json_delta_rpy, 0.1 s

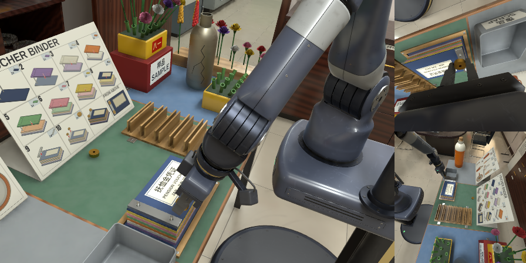R 312 359 130, 34 0 -94, 0 100 -1, 27. Base. Camera 158 784 621, 26 -77 -58, -91 -40 11

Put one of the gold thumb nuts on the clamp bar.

{"arm": {"position": {"x": 4.3, "y": -0.1, "z": -4.9}, "grip": 0.01}}
